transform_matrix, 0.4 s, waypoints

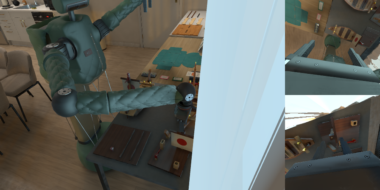R 902 -335 189, 0 0 -100, -5 -100 0, 46. L 523 196 623, 0 0 -100, 14 -99 0, 110. Camera 1042 -1044 907, -36 73 -58, 92 39 -8
right matrix: 0.999 -0.052 -0.002 0.902 -0.052 -0.999 0.004 -0.335 -0.002 -0.004 -1.000 0.189; gripper: 0.046
left matrix: 0.991 0.137 -0.002 0.523 0.137 -0.991 0.003 0.196 -0.002 -0.003 -1.000 0.623; gripper: 0.110

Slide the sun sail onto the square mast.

right matrix: 0.997 -0.072 -0.004 0.902 -0.072 -0.997 0.001 -0.338 -0.004 0.000 -1.000 0.143
